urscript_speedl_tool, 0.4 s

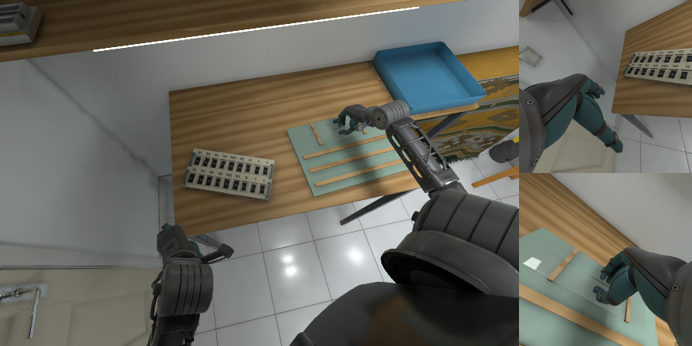R 338 694 506, -1 100 0, -28 -1 96, 26, tips 15 26 125, 24 67 125, 6 67 125, -10 40 66. L -181 576 54, 0 100 0, 71 0 -71, 96, tips 15 12 123, 21 -106 124, 4 -106 125, -13 -107 122. Base. Head -45 66. Camera 755, 0 91 41, 100 0 0

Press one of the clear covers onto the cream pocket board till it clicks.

speedl(in_tool([-0.007, 0.003, 0.033, 0.00, 0.00, 0.00]), a=5) # right
rq_move(186) # right
set_thumb([0.000, 0.000, 0.000]) # right
set_index([0.000, 0.000, 0.000]) # right
set_middle([0.000, 0.000, 0.000]) # right
set_ring([0.000, 0.000, 0.000]) # right
speedl(in_tool([0.000, 0.000, 0.000, 0.00, 0.00, 0.00]), a=5) # left
rq_move(0) # left
set_thumb([0.000, 0.000, 0.000]) # left
set_index([0.000, 0.000, 0.000]) # left
set_middle([0.000, 0.000, 0.000]) # left
set_ring([0.000, 0.000, 0.000]) # left
set_base([0.000, 0.000, 0.000])
set_head([0.00, 0.00])
